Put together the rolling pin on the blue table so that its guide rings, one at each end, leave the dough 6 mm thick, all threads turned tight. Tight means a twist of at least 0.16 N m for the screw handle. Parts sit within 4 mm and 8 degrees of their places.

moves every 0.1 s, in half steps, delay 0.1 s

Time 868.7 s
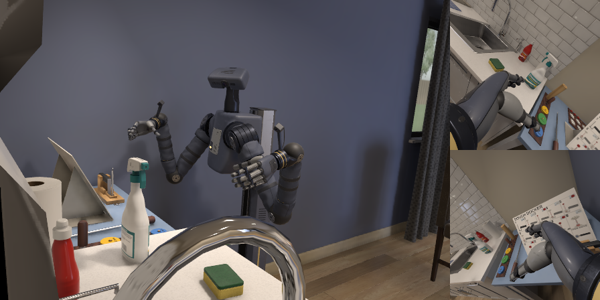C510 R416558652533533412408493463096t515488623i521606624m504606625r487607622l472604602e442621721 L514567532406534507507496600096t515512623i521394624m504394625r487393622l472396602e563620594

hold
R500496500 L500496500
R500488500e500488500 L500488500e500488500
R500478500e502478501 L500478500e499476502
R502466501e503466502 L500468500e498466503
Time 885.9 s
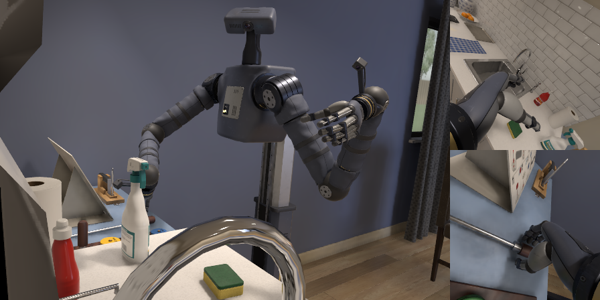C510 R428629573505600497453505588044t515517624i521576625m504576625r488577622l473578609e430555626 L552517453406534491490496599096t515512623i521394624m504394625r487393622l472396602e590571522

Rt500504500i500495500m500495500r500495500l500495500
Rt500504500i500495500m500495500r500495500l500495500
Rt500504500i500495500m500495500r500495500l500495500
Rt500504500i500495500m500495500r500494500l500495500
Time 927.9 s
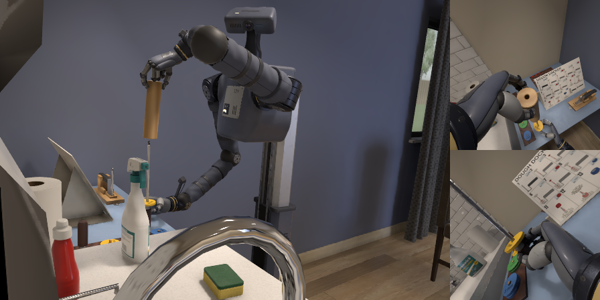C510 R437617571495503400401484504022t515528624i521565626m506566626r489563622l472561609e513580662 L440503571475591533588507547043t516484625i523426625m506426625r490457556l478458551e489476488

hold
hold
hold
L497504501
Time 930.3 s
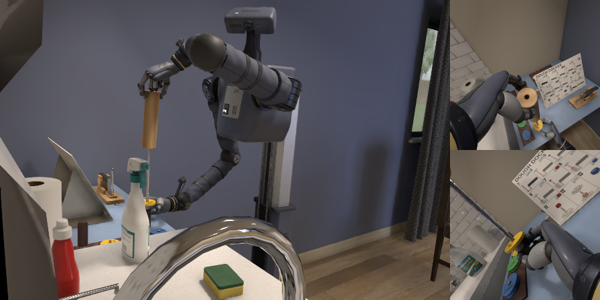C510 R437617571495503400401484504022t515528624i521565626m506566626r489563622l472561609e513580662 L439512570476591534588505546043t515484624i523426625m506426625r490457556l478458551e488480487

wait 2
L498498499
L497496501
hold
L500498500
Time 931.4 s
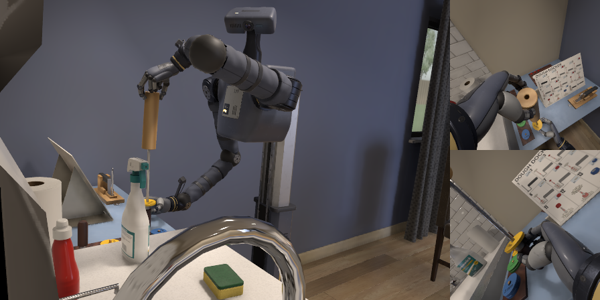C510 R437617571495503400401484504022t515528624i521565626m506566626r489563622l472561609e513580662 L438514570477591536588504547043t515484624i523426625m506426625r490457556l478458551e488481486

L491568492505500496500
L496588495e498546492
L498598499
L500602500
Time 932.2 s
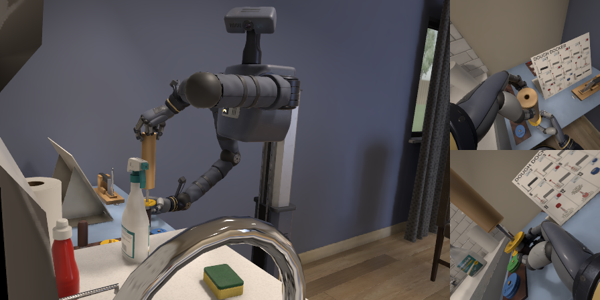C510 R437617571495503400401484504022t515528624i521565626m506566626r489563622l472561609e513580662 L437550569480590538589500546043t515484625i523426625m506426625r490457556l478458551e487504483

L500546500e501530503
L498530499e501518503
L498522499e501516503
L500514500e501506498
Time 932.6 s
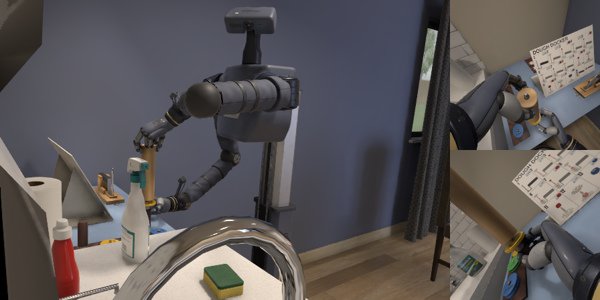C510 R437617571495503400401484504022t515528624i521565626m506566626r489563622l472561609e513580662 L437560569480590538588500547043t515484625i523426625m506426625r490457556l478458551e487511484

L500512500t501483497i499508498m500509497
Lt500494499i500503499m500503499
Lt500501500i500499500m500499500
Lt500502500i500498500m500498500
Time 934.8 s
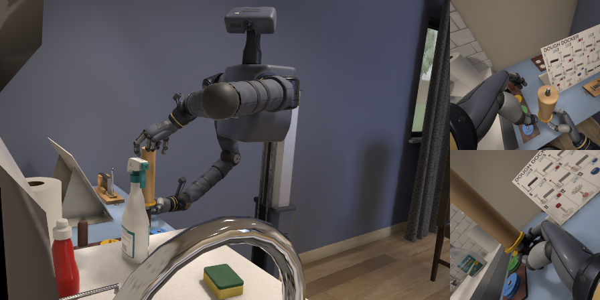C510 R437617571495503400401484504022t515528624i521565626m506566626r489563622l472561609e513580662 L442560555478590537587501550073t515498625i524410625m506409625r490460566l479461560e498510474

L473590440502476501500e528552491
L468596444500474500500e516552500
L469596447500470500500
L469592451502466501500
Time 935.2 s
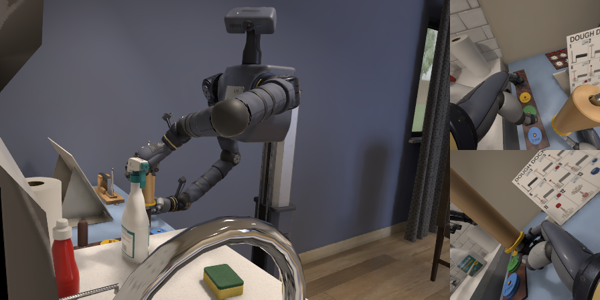C510 R437617571495503400401484504022t515528624i521565626m506566626r489563622l472561609e513580662 L436579542471590533576500565073t515498625i523410625m506409625r490460566l479461560e505519471

L470584457501464503500e494554522
L472572465501462503500
L473560475499460502500
L476550481499460502500
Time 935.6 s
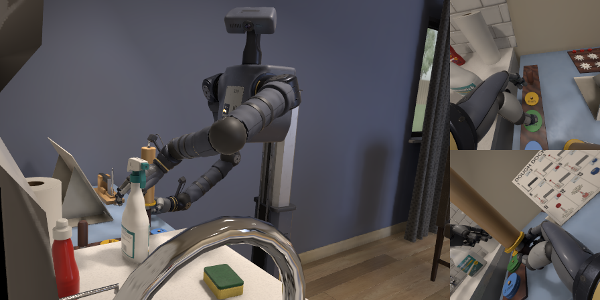C510 R437617571495503400401484504022t515528624i521565626m506566626r489563622l472561609e513580662 L430596533462589525556500583073t515498625i523410625m506409625r490460566l479461560e504531476

L479544485501460503500
L480542486502460501500e477536540
L480542486502460501500e474532543
L479542488499462502500
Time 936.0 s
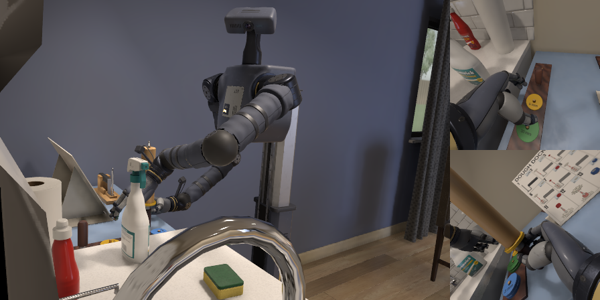C510 R437617571495503400401484504022t515528624i521565626m506566626r489563622l472561609e513580662 L425605529456589514530500596073t515498625i523410625m506409625r490460566l479461560e500540484

L481540489499464502500
L483534490502468501500
L486526492502476501500
L490518494500482500500
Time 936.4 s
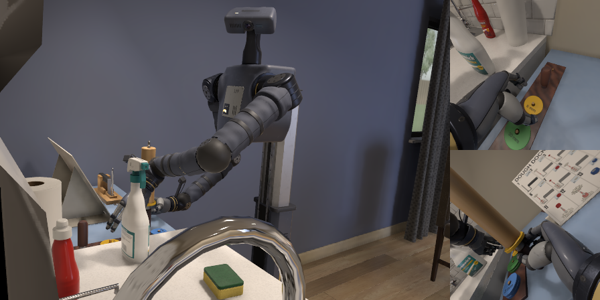C510 R437617571495503400401484504022t515528624i521565626m506566626r489563622l472561609e513580662 L421613526453588503505500600073t515498625i523410625m506409625r490460566l479461560e496548493

L495512497
hold
hold
hold
Li500499500m500501500
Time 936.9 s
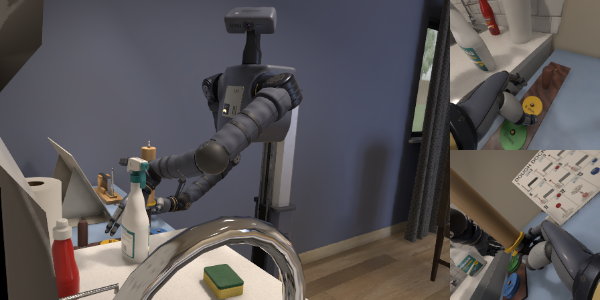C510 R437617571495503400401484504022t515528624i521565626m506566626r489563622l472561609e513580662 L420615526453588500499500600073t515498625i523410625m506409625r490460566l479461560e495550497

Lt500503500i498495500m499512498
Lt500509500i495490500m499532483
Lt500512499i493487499m500543461
Lt501511498i494490498m501532455
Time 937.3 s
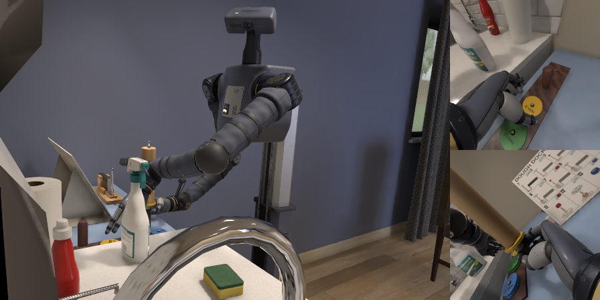C510 R437617571495503400401484504022t515528624i521565626m506566626r489563622l472561609e513580662 L420615526453588500499500600071t515506625i519399625m505442608r490460566l479461560e495550496

Lt500506498m501515468
Lt500503499
Lm500501495
hold
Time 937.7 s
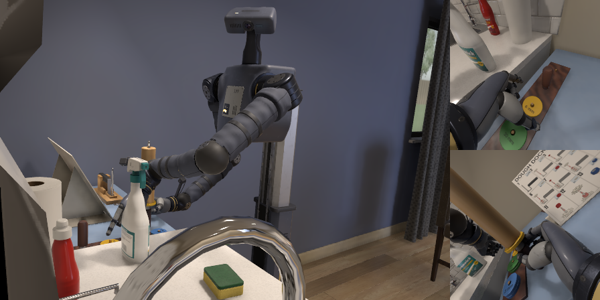C510 R437617571495503400401484504022t515528624i521565626m506566626r489563622l472561609e513580662 L420615526453588500499500600072t515512623i516394624m506457576r490460566l479461560e495550496

hold
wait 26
L494520499499498502500t500490502i499510502e510524515
L487538499i499511502e516540528
L488548500t500491501i500510501e517542531
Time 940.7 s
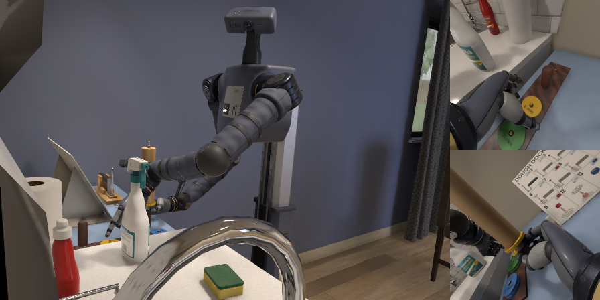C510 R437617571495503400401484504022t515528624i521565626m506566626r489563622l472561609e513580662 L420618526452588499498500600065t515508624i515399625m506456574r490460566l479461560e496551498

L490544501t500495500i500506500e513534529
L496538500t500496500i500505500e510524522
L497528501t500498500i500501500
L500520500t500492501i500508501m500500499r500500499l500500499
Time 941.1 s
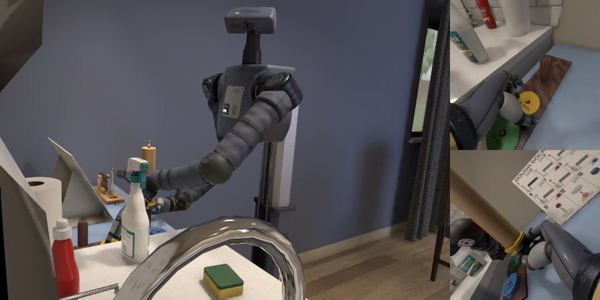C510 R437617571495503400401484504022t515528624i521565626m506566626r489563622l472561609e513580662 L418626526452588499498500600052t515500624i515409625m506456574r490460566l479461560e499559504

L500514500t500498500i500501500m500500501r500501500l500501500
L498508499t500494500i500507500m500500499r500500499l500500499
Lt500502499i500497499m500500501r500500501l500500501
Li500497500
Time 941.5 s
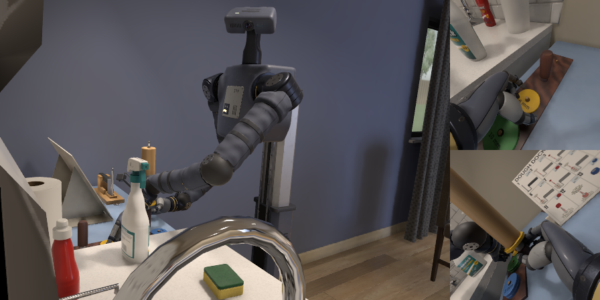C510 R437617571495503400401484504022t515528624i521565626m506566626r489563622l472561609e513580662 L418629526452588499498500600045t515495625i515414626m506456574r490460566l479461559e499560505

Lt500498500i500503500
Lt500495500
Li500504500
Lt500496500i500505500
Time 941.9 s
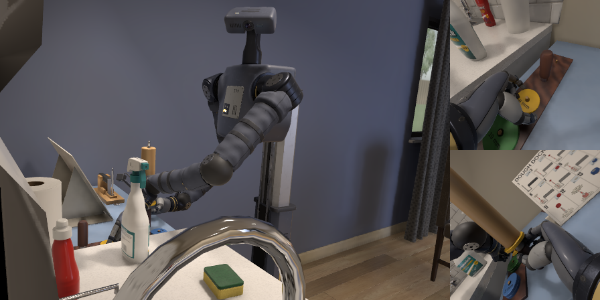C510 R437617571495503400401484504022t515528624i521565626m506566626r489563622l472561609e513580662 L418629526452588499498500600042t515493624i515416625m506456575r490460566l478461560e499560505

Lt500496500
Lt500496500i500504500
Lt500496500i500504500m500500499r500500499
Lt501485499i502515498m500500497r500500497l501500498
Lt502474496i503526495l501500497
Lt502471495i503528494m500500497r500500497
Lt501471495i502527494m500500497r500500497l501500497
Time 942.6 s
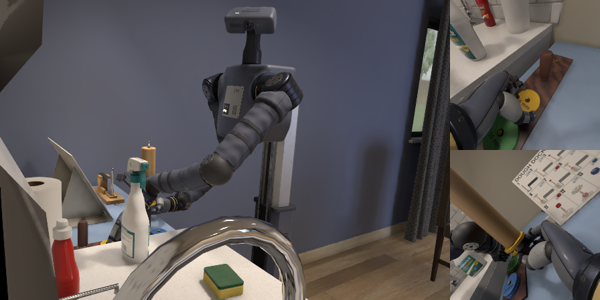C510 R437617571495503400401484504022t515528624i521565626m506566626r489563622l472561609e513580662 L418628526452588499498500600036t515489624i516420625m506456572r490460564l479461558e499560505

Lm500500497r500500497
Lt500476495i501522495m500500497r500500497l500500498
Lt500475494i502524494m500500497r500500497l500500498
hold
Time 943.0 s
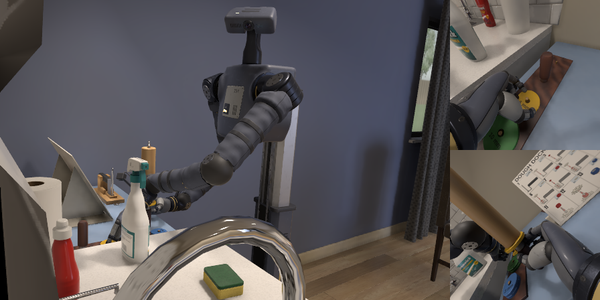C510 R437617571495503400401484504022t515528624i521565626m506566626r489563622l472561609e513580662 L418628526451587499498500600026t517482624i516426625m506456569r490460561l479461555e499559505

L500504500t501474493m500500497r500499497l500499498
L500490500
L501470498i503525493m500500497l500499498
L498442499
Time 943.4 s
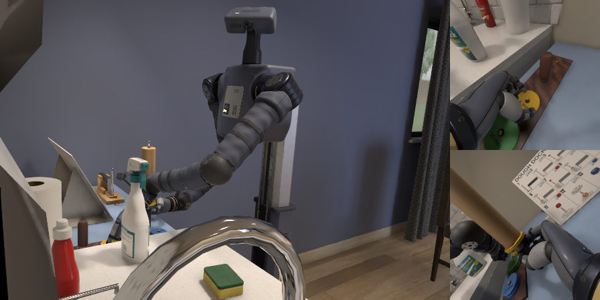C510 R437617571495503400401484504022t515528624i521565626m506566626r489563622l472561609e513580662 L418627526452588499498500600026t516482624i515426625m506456565r490459558l479460553e499559504

L499422502m500499498r500499499l500499499e492472470
L501404505500506500500e491464464
L502394508500512500500e494460459
L506390517499520502500r499499499l500499499e496458460
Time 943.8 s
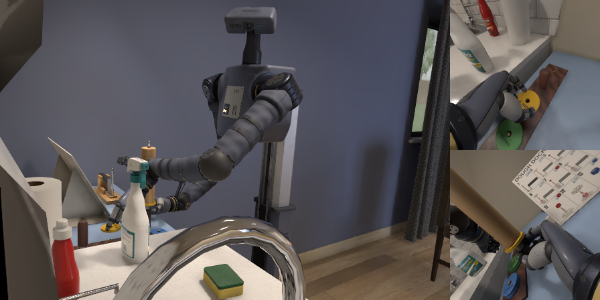C510 R437617571495503400401484504022t515528624i521565626m506566626r489563622l472561609e513580662 L418611526452588500500500600026t516482624i516426625m506455563r490458557l478459552e498554498

L509392524497528501500e496456460
L511392528497532501500e497454461
L511392528497532501500e495452465
L511392528497532501500e493448468
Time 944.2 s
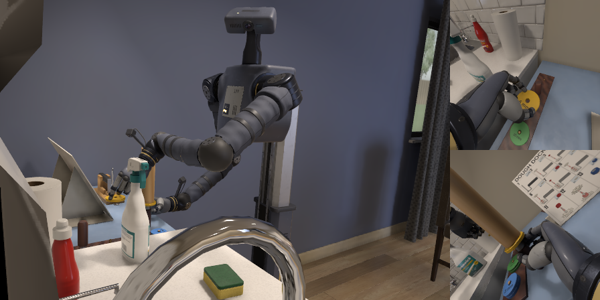C510 R437617571495503400401484504022t515528624i521565626m506566626r489563622l472561609e513580662 L420588531452587508519502598027t516482624i516425625m506455563r490458556l478458551e497545490

L511394528497534501500e493448473
L513396533496536502500e493448477
L516398540496536502500e491448480
L520410549497538501500e488452488
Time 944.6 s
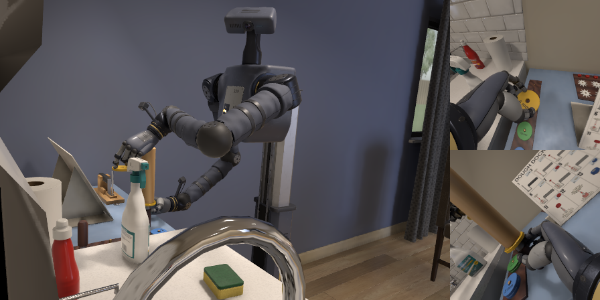C510 R437617571495503400401484504022t515528624i521565626m506566626r489563622l472561609e513580662 L423564538454587517542505590027t516482624i516425625m506455563r490458556l478458551e496534483

L523424555497538501500e487460495
L527438565497538501500e481468505
L531452574497536501500e475476515
L532476575497526501500e469490526
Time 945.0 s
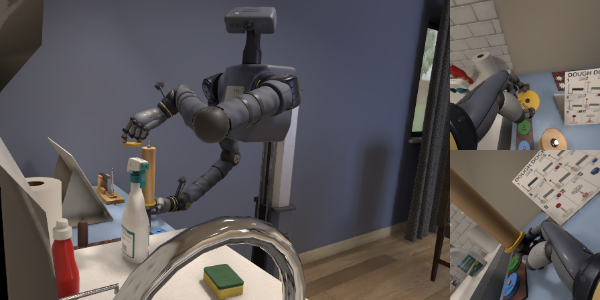C510 R437617571495503400401484504022t515528624i521565626m506566626r489563622l472561609e513580662 L429547550459587527566507575027t516482624i516425625m506455563r490458556l478458551e493525482

L529496568499516502500e468502534
L523508555500510500500e473510533
L516508540500506500500e480508525
L511508525500504500500e487504518
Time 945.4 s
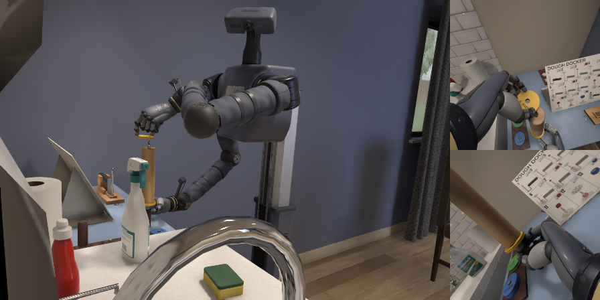C510 R437617571495503400401484504022t515528624i521565626m506566626r489563622l472561609e513580662 L435545565463587531576509565027t516482624i516425625m506455563r490458556l478458551e486524489

L508504518
L504502509501502498500
hold
hold
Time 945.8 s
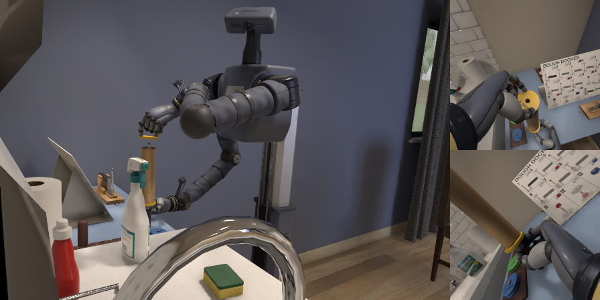C510 R437617571495503400401484504022t515528624i521565626m506566626r489563622l472561609e513580662 L437546569463587532577509563027t516482624i516425625m506455563r490458556l478458551e484525492

hold
L499502502
L498506503
L498510503
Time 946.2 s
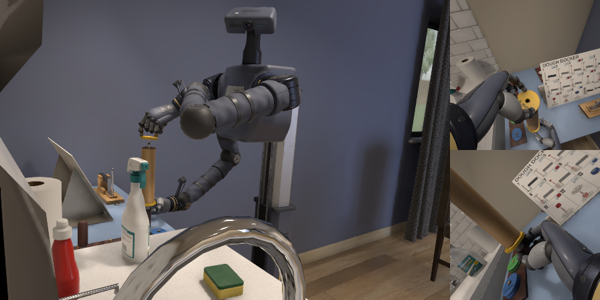C510 R437617571495503400401484504022t515528624i521565626m506566626r489563622l472561609e513580662 L437546569464587533577509563027t516482624i516425625m506455563r490458556l478458551e484525492

L499512502
L500512500
L500512500499500502500
L502512501498500503500
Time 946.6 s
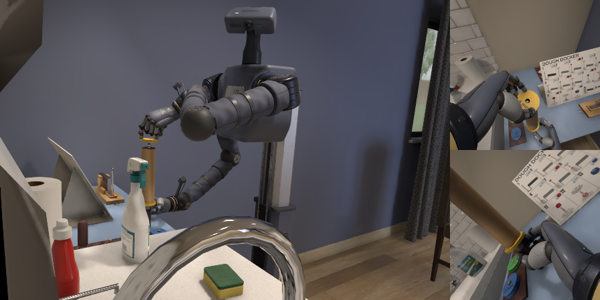C510 R437617571495503400401484504022t515528624i521565626m506566626r489563622l472561609e513580662 L437548570464587533577509563027t516482624i516425625m506455563r490458556l478458551e484526492

L502510504
L502510504499500502500
Rt501530488 L501512503
L498512499
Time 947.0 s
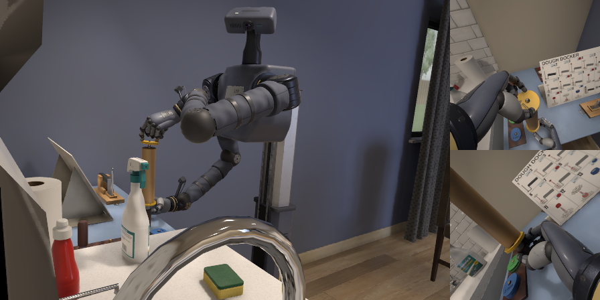C510 R437617571495503400401484504022t515528624i521565626m506566626r489563622l472561609e513580662 L438551570462587532577511563027t516482624i516425626m506455563r490458556l478458551e484528493

L498510496504500498500
L496510495508500495500
L494510494512500491500
L492510493513500489500
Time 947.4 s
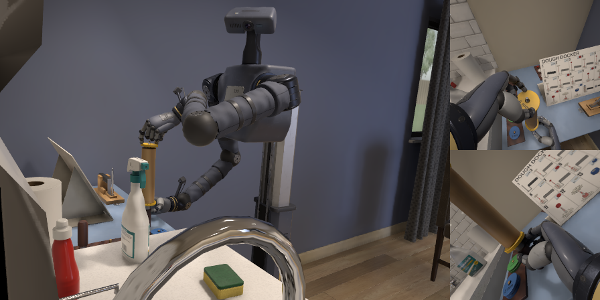C510 R437617571495503400401484504022t515528624i521565626m506566626r489563622l472561609e513580662 L437553570465586536577505563027t516482624i516425626m506455563r490458556l478458551e487530491

hold
hold
hold
L498500499501500498500t502475494i502525493r500499500
L499502497t501485498i501515497m500500503r500501502l501501502
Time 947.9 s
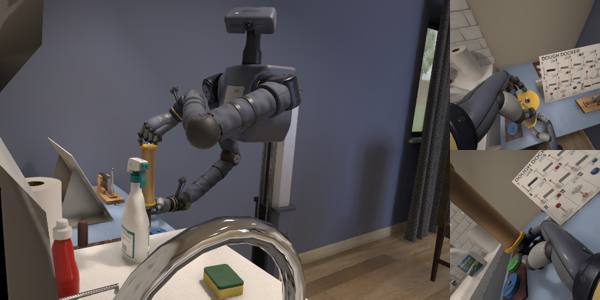C510 R437617571495503400401484504022t515528624i521565626m506566626r489563622l472561609e513580662 L437554569467586539577501563027t516482624i516425626m506455563r490458556l478458551e488531490

Lt500503500i499496500m500500506r500501503l501503504
Lt499514500i498485500m500501510r500501506l501502505
Lt499516500i499482500m500501508r500501505
Lt499517499i499482499l500500502
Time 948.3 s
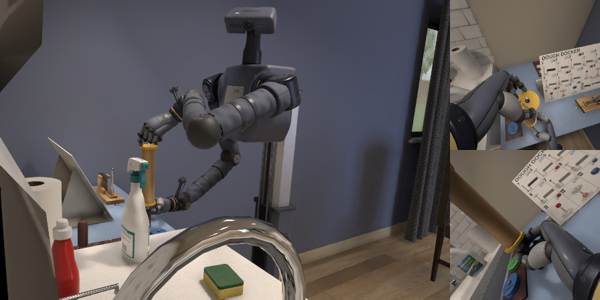C510 R437617571495503400401484504022t515528624i521565626m506566626r489563622l472561609e513580662 L437554569468586540577500563030t516484624i516422626m506456569r490459559l479460554e489531489

Lt500507499i500495499m500500502r500500502l500500502
Lt500501500i500501500r500500502
L506496494t500498500r500500502l500500502e501490494
L516488481r500500502
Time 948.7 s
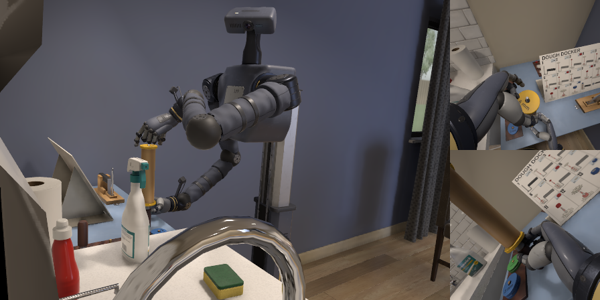C510 R437617571495503400401484504022t515528624i521565626m506566626r489563622l472561609e513580662 L437554569468586539577500563052t515499624i515408625m506456574r490459563l478460557e489531489

L525482461498498499500r500500502l500500501
L534480443l501500501
L520494431494498494500
L490524427489496487500e542486460
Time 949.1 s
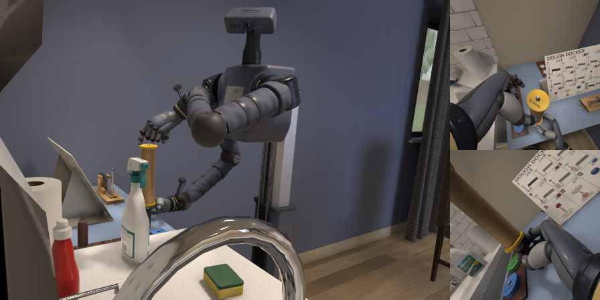C510 R437617571495503400401484504022t515528624i521565626m506566626r489563622l472561609e513580662 L442551562468587538577500564050t515497624i515409625m506456574r490459566l478460559e494529483

L460546430484492484500e523486477
L445560435482490483500e509492489
L442562438482490483500
L441562439482492483500
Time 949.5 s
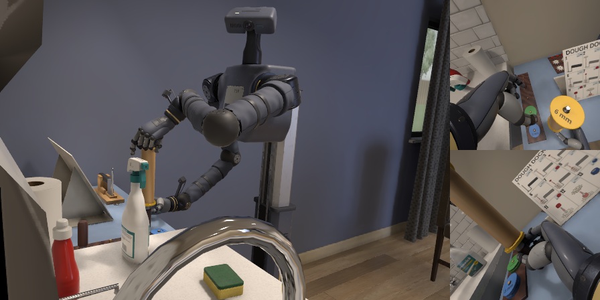C510 R437617571495503400401484504022t515528624i521565626m506566626r489563622l472561609e513580662 L437559546476593528574499568050t515497624i515409625m506456574r490459566l479460559e500526477

L442562440483492485500
L441564442485492486500
L438564444485492486500e480504518
L437564446487492487500e474504524
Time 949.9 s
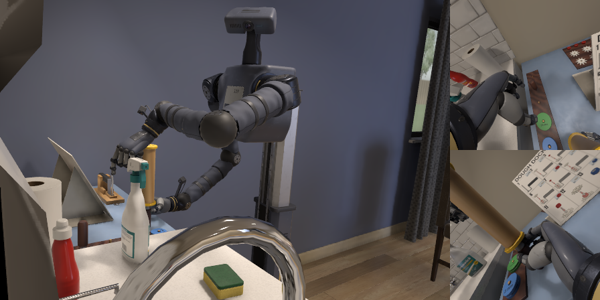C510 R437617571495503400401484504022t515528624i521565626m506566626r489563622l472561609e513580662 L425573533486598516569498572050t515497624i515409625m506456574r490459566l479460559e498528479

L436564448487494490500e472506528
L435566450487494490500
L437560453489494491500
L442554461491496492500
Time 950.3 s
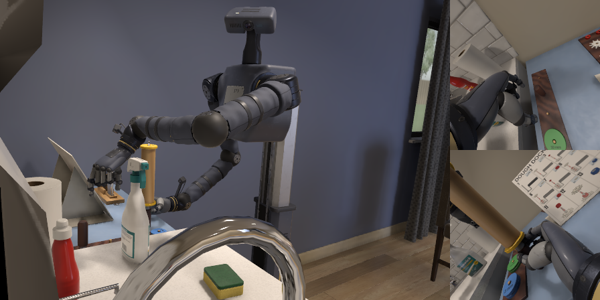C510 R437617571495503400401484504022t515528624i521565626m506566626r489563622l472561609e513580662 L412586521495600506565499576050t515497624i515409625m506456574r490459566l479460559e492529485

L451546469493498496500
L462536478495498497500
L476522486497498498500
L490510494
